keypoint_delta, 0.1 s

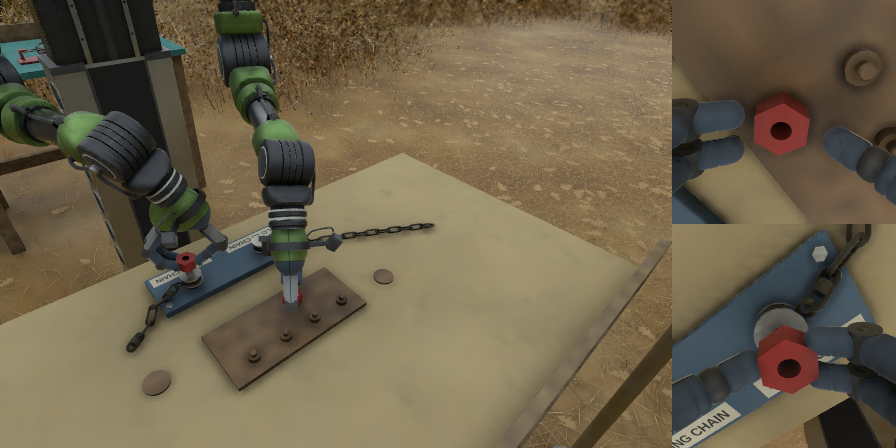R -247 488 519, -8 100 -2, -98 -9 -18, 22, tips 0 -19 129, 12 19 131, -12 20 130. L -63 528 486, 0 100 0, 10 0 -99, 44, tips 0 31 129, 12 -30 130, -12 -30 130. Base. Camera 1411, 2 60 80, 100 -3 0

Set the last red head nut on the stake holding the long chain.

R500500500486498497515501502t500509496i500492496m500492496 L500510500499499509501499491t500495500i500505500m500505500 B500500500
